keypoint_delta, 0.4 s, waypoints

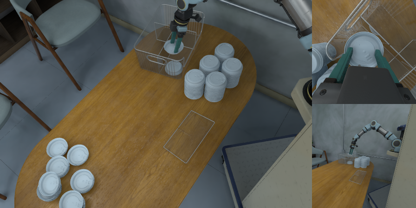R 6 933 915, -24 97 -6, -22 0 97, 55. Camera 1096, -7 84 53, 100 9 0

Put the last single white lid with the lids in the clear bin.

R500558495500500498498499506
